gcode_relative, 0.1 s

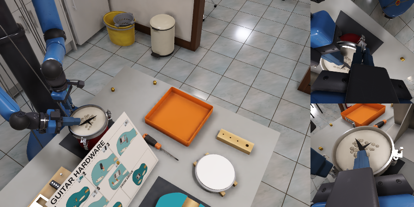R 558 70 154, 27 86 -44, 95 -30 0, 0. L 478 74 182, 0 0 -100, -73 68 0, 8. Base. Camera 1319 -9 1100, -53 34 -78, 57 82 -3

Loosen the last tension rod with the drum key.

T2 G91 G1 X0.0 Y0.0 Z0.0 A0.2 B0.0 C12.3 S0.0
